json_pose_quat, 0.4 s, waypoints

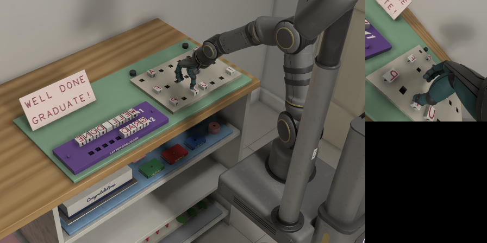R 514 10 75, 0 0 -100, 100 4 0, 43, tips 13 12 105, 17 67 105, 3 67 106. Base. Camera -519 987 1146, 55 -51 -66, -66 -75 3
{"arm": {"position": [0.514, 0.010, 0.075], "rotation": [0.002, -0.694, -0.720, -0.001], "gripper": 0.043, "thumb": [0.013, 0.012, 0.105], "index": [0.017, 0.067, 0.105], "middle": [0.003, 0.067, 0.106]}, "base": [0.000, 0.000, 0.000]}

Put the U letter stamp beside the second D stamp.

{"arm": {"position": [0.502, -0.060, 0.060], "rotation": [0.000, -0.697, -0.717, 0.000], "thumb": [0.013, 0.011, 0.105], "middle": [0.003, 0.067, 0.105]}}
